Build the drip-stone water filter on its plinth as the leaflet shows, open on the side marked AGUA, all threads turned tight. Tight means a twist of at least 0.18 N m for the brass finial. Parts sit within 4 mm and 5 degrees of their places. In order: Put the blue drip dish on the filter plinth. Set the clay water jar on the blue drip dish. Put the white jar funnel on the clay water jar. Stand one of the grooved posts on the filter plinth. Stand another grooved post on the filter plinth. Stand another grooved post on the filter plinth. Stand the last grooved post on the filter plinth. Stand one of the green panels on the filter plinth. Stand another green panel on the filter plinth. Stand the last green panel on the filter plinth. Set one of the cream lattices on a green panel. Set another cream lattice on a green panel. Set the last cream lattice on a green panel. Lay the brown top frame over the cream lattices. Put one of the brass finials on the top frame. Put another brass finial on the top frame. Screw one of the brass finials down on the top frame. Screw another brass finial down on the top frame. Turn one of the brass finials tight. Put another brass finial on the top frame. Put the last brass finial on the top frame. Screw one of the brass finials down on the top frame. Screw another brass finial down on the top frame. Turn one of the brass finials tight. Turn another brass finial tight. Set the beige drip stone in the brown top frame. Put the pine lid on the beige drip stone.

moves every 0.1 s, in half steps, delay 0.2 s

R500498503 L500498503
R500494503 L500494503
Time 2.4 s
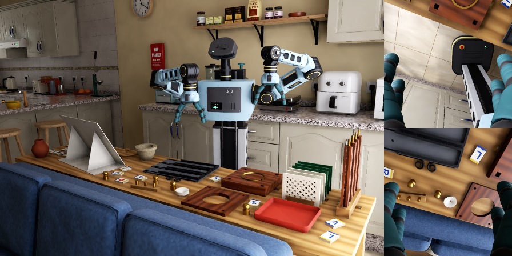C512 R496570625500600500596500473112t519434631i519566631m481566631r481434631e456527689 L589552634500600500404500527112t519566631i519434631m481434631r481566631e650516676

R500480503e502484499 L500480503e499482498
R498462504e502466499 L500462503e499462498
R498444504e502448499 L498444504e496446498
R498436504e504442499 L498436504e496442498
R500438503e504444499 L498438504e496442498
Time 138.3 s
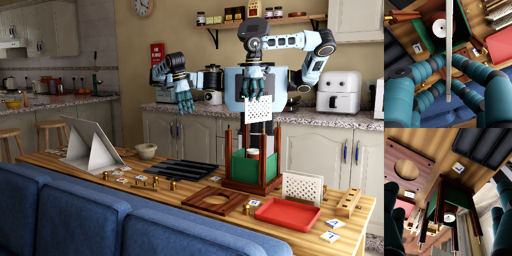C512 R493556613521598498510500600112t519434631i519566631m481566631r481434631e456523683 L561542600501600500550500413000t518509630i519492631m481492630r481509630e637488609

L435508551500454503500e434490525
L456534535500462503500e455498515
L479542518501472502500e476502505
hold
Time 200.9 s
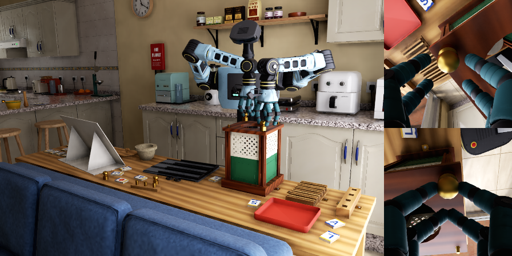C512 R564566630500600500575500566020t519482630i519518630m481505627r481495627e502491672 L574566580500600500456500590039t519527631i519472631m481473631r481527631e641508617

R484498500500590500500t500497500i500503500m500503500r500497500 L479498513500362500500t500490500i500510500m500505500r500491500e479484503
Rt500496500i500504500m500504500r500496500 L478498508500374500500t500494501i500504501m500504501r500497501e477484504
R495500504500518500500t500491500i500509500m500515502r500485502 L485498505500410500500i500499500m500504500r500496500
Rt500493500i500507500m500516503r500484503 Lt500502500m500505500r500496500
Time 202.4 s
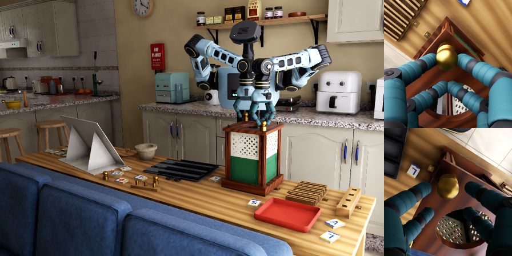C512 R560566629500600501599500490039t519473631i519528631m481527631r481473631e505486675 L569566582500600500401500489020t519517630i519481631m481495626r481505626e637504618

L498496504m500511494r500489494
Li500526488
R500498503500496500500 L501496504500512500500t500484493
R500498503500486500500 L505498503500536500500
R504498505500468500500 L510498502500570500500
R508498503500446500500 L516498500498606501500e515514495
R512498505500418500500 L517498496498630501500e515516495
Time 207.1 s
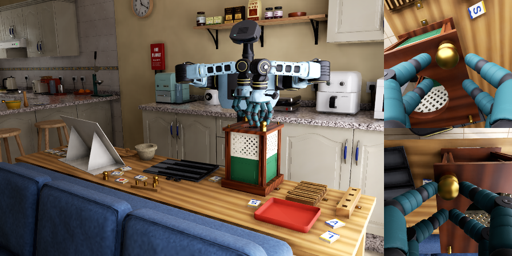C512 R558566630500600501581500441021t519482631i519519631m481507627r481494627e490519664 L567566582500600500419500441039t519527631i519472631m481473631r481527631e636519613

R500498503500502500500i500484494m500498499r500502499
R497498505500524500500t500509497 L498498501500492500500e496494501
R492500509500552500500r500502499 L497496500500480500500e493492501
R489500515500590500500i500485494m500499499 L495496497500456500500
R489500520500620500500t500510497i500483494m500497499r500503499 L490498495500432500500
R491500523500638500500t500512495i500480492m500494497r500506497 L489498491500402500500
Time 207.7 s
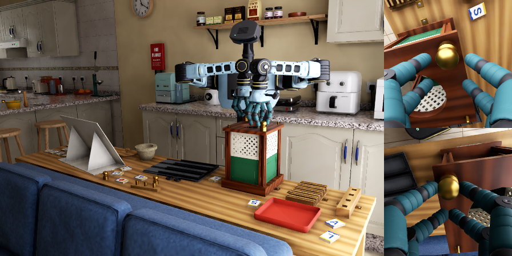C512 R557566630500600501570500428021t519482631i519519631m481507627r481494627e490519664 L567566581500600500424500436039t519527631i519472631m481473631r481527631e636518613

R495500525500646500500t500514495i500477491m500491496r500509496e489478512 L491498487500380500500e479492500
R498500525500648500500t500515494i500475488m500489494r500511494e494474511 L493498482500364500500e480490501
R504498526500648500500t500517493i500471486m500487493r500513492 L497498481500358500500e483488502
R508498525500648500500t500519492i500469484m500484491r500516491 L501498480499356498500
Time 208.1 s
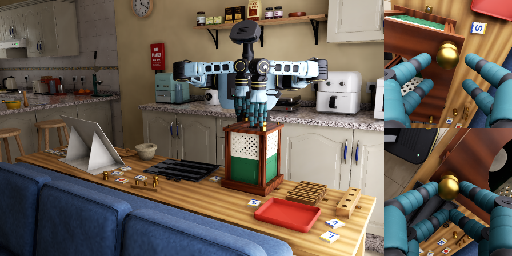C512 R556566633500600500499500400020t519483630i519519631m481507627r481495627e487516666 L565566579500600500470500405039t519527631i519472631m481473631r481527631e634517613

R514500522500650500500r500515491 L507500481499354498500
R517500517500650500500 L511498482500354500500
R520498514500648500500 L515498487500354500500e501494502
R522498507500648500500 L519498489500356500500e505490503
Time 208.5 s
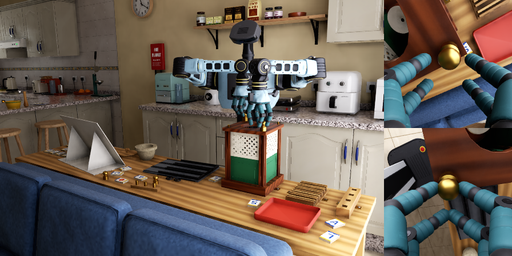C512 R557566637500600500431500428020t519483630i519519630m481506626r481495626e487512667 L565566576500600500542500409039t519527631i519472631m481473631r481527631e632516613

R522498504500648500500 L520498493500356500500e508488503
R523500499500650500500 L523498499500356500500e513490502
R520500496499650498500 L522498504500354500500e515490503
R519498491499648498500 L522498507499354498500e520492504
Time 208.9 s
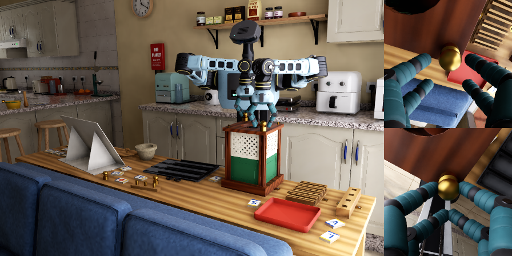C512 R561566638500600500401500516020t519483630i519519630m481506626r481495626e491507667 L569566573500600500598500481039t519527631i519473631m481473631r481527631e633514614

R515498487500648500500 L520500511500354500500e520492504
R511498482500648500500e531466505 L517498517500354500500e520490504
R507498481500650500500e531466508 L515498521500354500500e518488506
R501500480498648501500 L512498524500354500500e515488505
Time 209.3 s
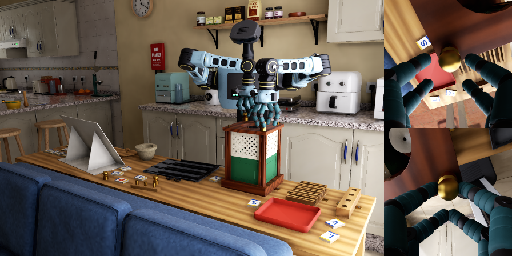C512 R564566636500600500439500579020t519483630i519519630m481506626r481495626e495502668 L572566574500600500585500552039t519527631i519473631m481473631r481527631e637513615

R496500480498648501500 L508498525500356500500e512490505
R491500481498648501500 L499498527500356500500e505484506
R487498482499648498500 L495498525500354500500
R483498486499648498500 L491498523500354500500
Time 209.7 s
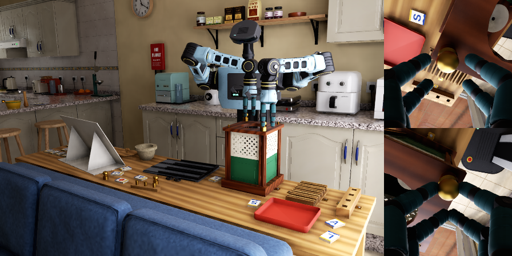C512 R565566632499600500531500595020t519483630i519519630m481506626r481495626e500496669 L574566577500600500508500600039t519527631i519473631m481473631r481527631e640510616

R481498490500648500500t500515494i501475488m500488493r500512493 L488498523500354500500t500496500i500504500m500504500r500496500e493484504
R479498494500640500500t500506498i500490497m500495498r500505498 L483498520500354500500t500495499i500508498m500508498r500492498e485482505
R480498499500628500500t500499500i500501500m500501500r500499500 L480498517500356500500t500497500i500504500m500504500r500497500e481480506
R484498500500590500500t500497500i500503500m500503500r500497500 L479498513500362500500t500492500i500508500m500507500r500493500e477482504
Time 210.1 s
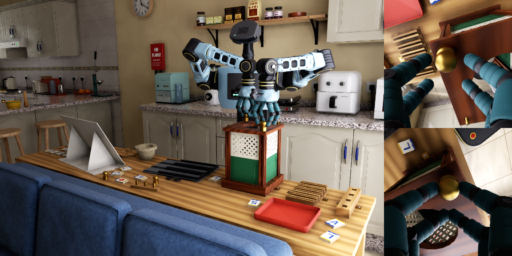C512 R563566629500600500588500548020t519483630i519519630m481506626r481495626e502491672 L573566581500600500438500579037t519526631i519473631m481473631r481527631e641508617

R490498501500550500500t500496500i500504500m500504500r500496500 L479498510500374500500t500492498i500512497m500512497r500488497e480484504
Rt500491500i500509500m500514502r500485502 L484498506500412500500t500483493i500527488m500526488r500474488
Ri500507500m500515503r500483503 L491498505500452500500t500477488i500537478m500535479r500465479
Rt500496500i500503500m500514503r500485503 Li500537478m500526483r500474483
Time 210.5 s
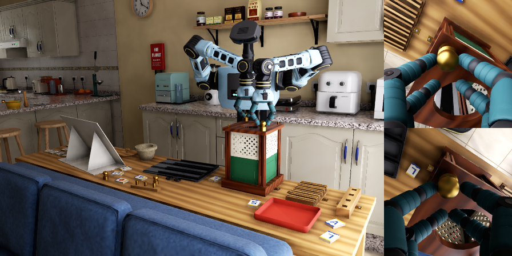C512 R560566629500600501600500492027t519479630i519522631m481509627r481492627e504487675 L570566582500600500401500510023t519519631i519480631m481482630r481518630e638505618

R500500506m500509502r500491502 Lt500475488i500539476m500523485r500477485
hold
Rm500503501r500497501
Rt500500501
